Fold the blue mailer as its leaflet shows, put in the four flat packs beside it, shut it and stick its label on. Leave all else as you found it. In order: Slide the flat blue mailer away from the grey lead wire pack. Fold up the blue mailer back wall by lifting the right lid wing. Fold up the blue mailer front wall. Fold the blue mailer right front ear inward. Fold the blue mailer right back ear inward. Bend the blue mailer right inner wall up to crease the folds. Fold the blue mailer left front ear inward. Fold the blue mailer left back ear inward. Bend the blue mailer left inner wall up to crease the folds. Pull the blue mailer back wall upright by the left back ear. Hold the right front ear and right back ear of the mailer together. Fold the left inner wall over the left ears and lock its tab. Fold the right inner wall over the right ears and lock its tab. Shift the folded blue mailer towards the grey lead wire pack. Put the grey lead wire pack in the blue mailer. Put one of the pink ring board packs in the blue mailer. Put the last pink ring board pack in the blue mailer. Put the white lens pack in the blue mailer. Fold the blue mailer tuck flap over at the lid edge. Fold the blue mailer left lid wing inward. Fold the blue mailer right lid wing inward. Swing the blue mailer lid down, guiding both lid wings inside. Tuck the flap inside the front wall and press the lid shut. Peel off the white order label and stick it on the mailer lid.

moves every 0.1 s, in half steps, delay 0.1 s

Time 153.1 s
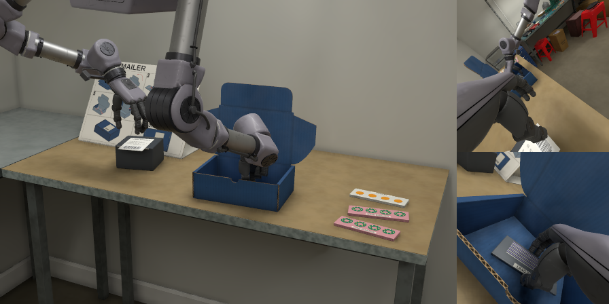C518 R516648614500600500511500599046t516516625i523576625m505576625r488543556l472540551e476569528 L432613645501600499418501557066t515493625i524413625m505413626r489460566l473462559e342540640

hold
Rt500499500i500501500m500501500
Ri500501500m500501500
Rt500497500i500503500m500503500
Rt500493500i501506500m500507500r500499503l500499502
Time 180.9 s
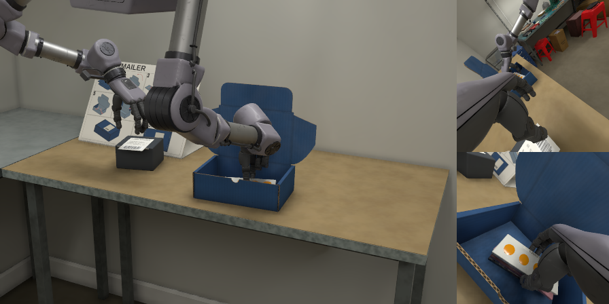C518 R516641615500600500511500599051t515514624i523579625m505579625r488543556l472540551e476569526 L432613645501600499418501557066t515493625i524413625m505413626r489460566l473462559e342540640

Rt500496500m500504500r500499505l500499504
Rt500499500r500499506l500499505
Ri500501500r500499505l500499504
Rr500499504l500499504
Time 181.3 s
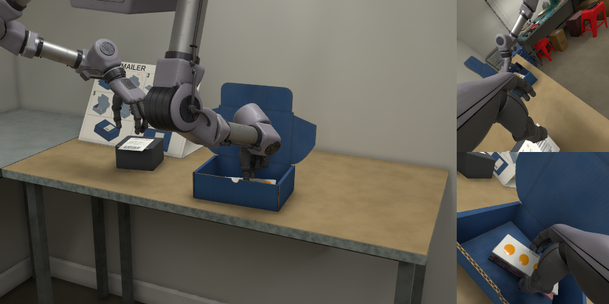C518 R516641615500600500511500599062t515508624i524585625m505585625r489541562l473539555e476568526 L431613645501600499418501557066t515493625i524413625m505413626r489460566l473462559e342540640

Rl500499502
hold
hold
R500480500t500498500i500502500m500502500
R501458498
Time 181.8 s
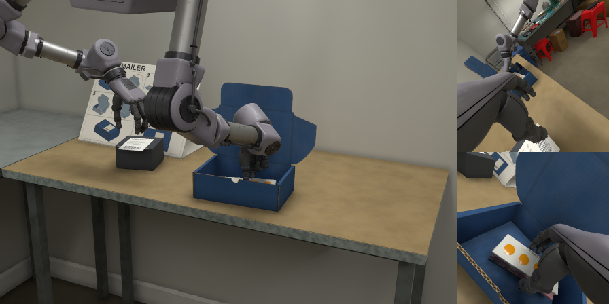C518 R516641615500600500511500599062t515508624i524585625m505585625r489540566l473538559e476568526 L431613645501600499418501557066t515493625i524413625m505413626r489460566l473462559e342540640

R503432495
R506418489
R516420470500492500500
R526432450500482500500
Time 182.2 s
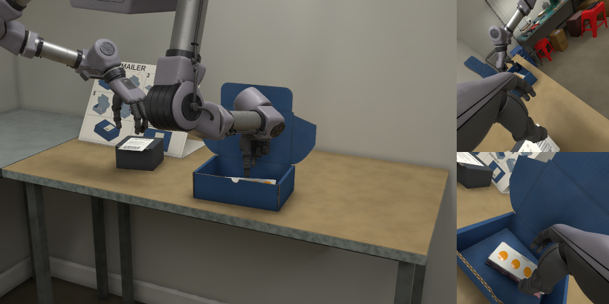C518 R517629614501600500511500599066t515506624i524587625m505587625r489540566l473538559e478567521 L431613645501600499418501557066t515493625i524413625m505413626r489460566l473462559e342540640

R531450446500480500500
R524472458499486502500
R511488479
R502496492
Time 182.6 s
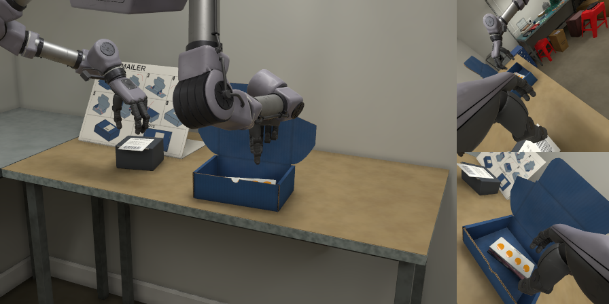C518 R521619605501600500501500600066t515506624i524587625m505587625r489540566l473538559e494560508 L432613645501600499418501557066t515493625i524413625m505413626r489460566l473462559e342540640

hold
hold
hold
hold
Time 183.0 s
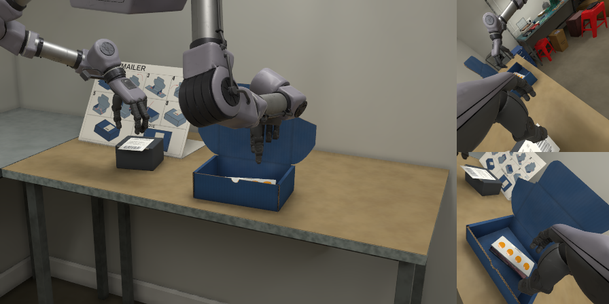C518 R522618603500600500499500600066t515506624i524587625m505587625r489540566l473538559e495559506 L431613645501600499418501557066t515493625i524413625m505413626r489460566l473462559e342540640

B499497503
B496489511
B492476523
R503500495 B488463535
B486452544
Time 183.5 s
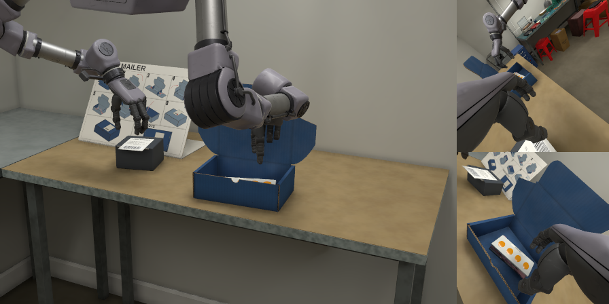C518 R523618602500600500496500600066t515506624i524587625m505587625r489540566l473538559e500559504 L432613641501600500416501554066t515493625i524413625m505413626r489460566l473462559e342540633

B484445552
R503500499 B482439558
B481435562
B481436560
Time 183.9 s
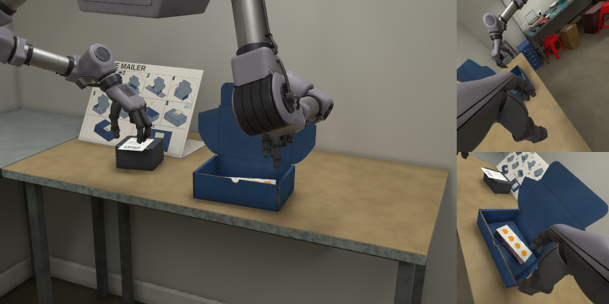C518 R533618594500600500482500598066t515506624i524587625m505587625r489540566l473538559e523559493 L436613619501600500409501542066t515493625i524413625m505413626r489460566l473462559e349540598

B482438559
B484445552
B486454544
B489464534
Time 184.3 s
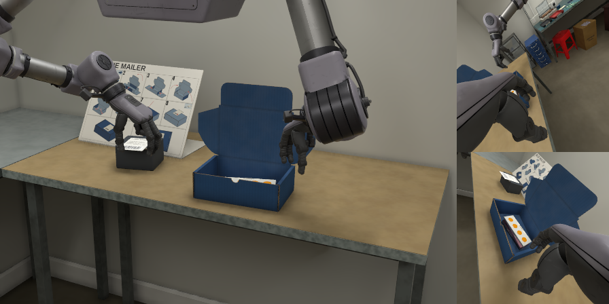C518 R545618585500600499466501594066t515506624i524587625m505587625r489540566l473538559e552559485 L446613594501600500403501526066t515493625i524413625m505413626r489460566l473462559e362540560

B492476524
B496488512
hold
hold
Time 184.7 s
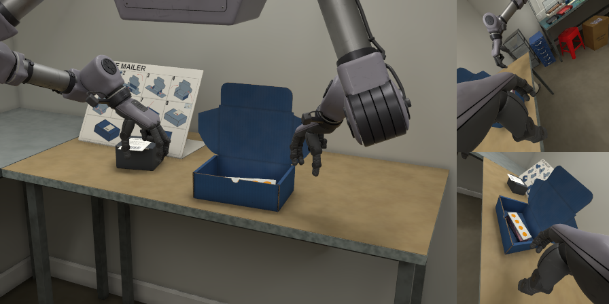C518 R551618582500600500459501591066t515506624i524587625m505587625r489540566l473538559e565559483 L451613583501600500402501519066t515493625i524413625m505413626r489460566l473462559e371540543

hold
hold
hold
hold
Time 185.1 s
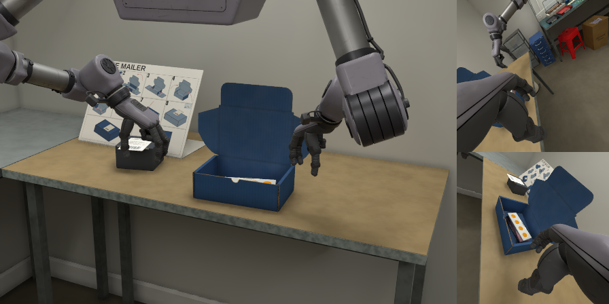C518 R550618582500600500459500591066t515506624i524587625m505587625r489540566l473538559e565559483 L451613584501600500402501519066t515493625i524413625m505413626r489460566l473462559e370540544

hold
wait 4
R494502512t500502500i500497500m500498500 L503490520499494493500
R488506528500498500500t500506500i499493500m500494500 L506478541498490483500
R480510543504486497500t500509500i499490500m500491500 L509468565496484473500
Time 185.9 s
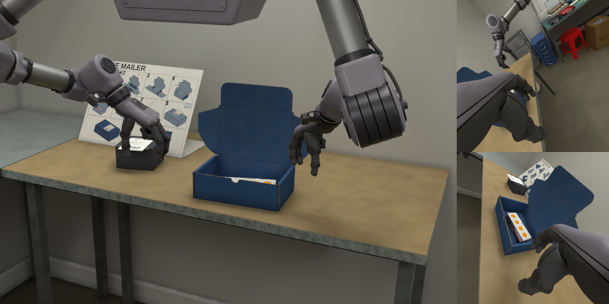C518 R550618583500600500459501591064t515507624i524586625m505586625r489540566l473538559e564560483 L452612586505600499401505516066t515493625i524413625m505412626r489460566l473462559e370539544

R477510549506472497500t500511500i499489500m500489500 L513464574496480469500
R477512549510460494500t500511500i499489500m500489500 L516462578495478466500
R476512551511452492500t500510500i499490500m500489500 L516460581495478466500
R475512552513450493500t500509500i500495500m500495500 L518460582495478466500
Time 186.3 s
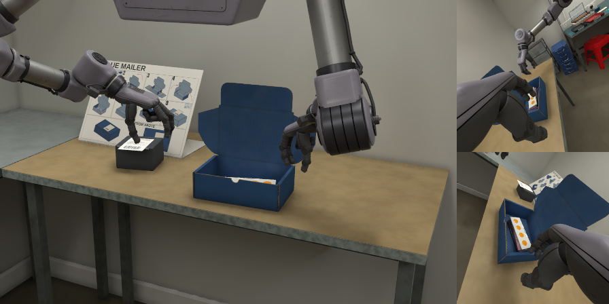C518 R545620594503600505441498580039t515519625i523572625m505573625r489540566l473538559e555567493 L455604601527596498404527503066t515493625i524413625m505412626r489460566l473462559e367539552

R476516551513448493500t500503500i500497500m500496500 L520458583495476466500
R481524544513448493500i500499500m500499500 L520460578495476466500
R487536538511450492500t500505498i500496499m500496499 L521462576495478466500
R495546527510456494500t500501500i500499500m500499500 L525462578496478464500
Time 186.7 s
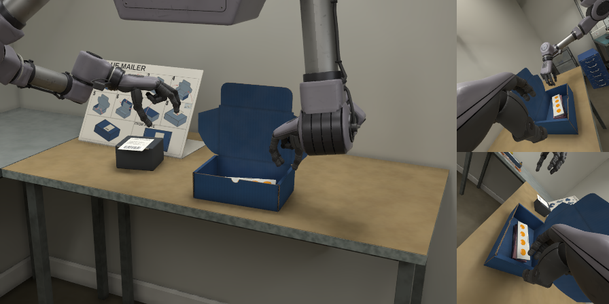C518 R541625604504599515415495553029t515524625i522568625m505568625r489540566l473538559e549573507 L459595618549587500414549486066t515493625i524413625m505412626r489460566l473462559e370543556

R500552518507464495500t500505499i500498499m500498499 L528460580498476465500
R503548511505478496500t501510498i500496499m500496499r500500498l500500498 L536466578497476467500
R503538508t500499500i500501500m500501500r500500501l500500501 L545474578494478468500
R504522505i500502501r500500501l500500501 L561486577496480469500
